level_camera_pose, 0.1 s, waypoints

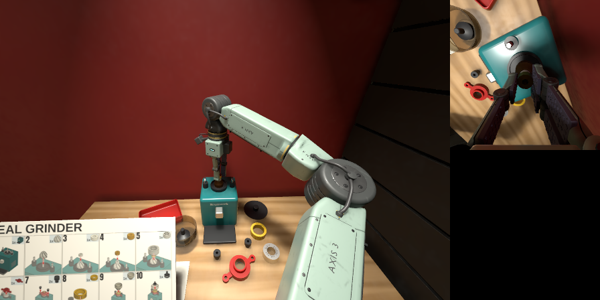R -24 364 494, 0 100 0, 39 0 92, 21. Base. Camera 577, 0 47 88, 100 0 0
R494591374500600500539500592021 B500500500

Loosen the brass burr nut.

R494591374500600500446500584015 B499500500
